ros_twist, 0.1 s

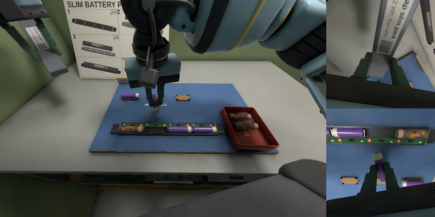R 461 -44 81, 2 0 -100, -2 100 0, 17. L 616 230 179, 0 -1 -100, 48 -88 1, 39. Base. Head -13 49. Camera 238 -17 303, 64 -14 -75, -22 -98 0

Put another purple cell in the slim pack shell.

right_twist: {linear: {x: -0.089, y: 0.022, z: -0.005}, angular: {x: -0.09, y: 0.00, z: 1.81}}
right_gripper: {position: 0.009}
left_twist: {linear: {x: 0.000, y: 0.000, z: 0.000}, angular: {x: 0.00, y: 0.00, z: 0.00}}
left_gripper: {position: 0.026}
cmd_vel: {linear: {x: 0.000, y: 0.000}, angular: {z: 0.00}}
head: {pan: 0.00, tilt: 0.00}
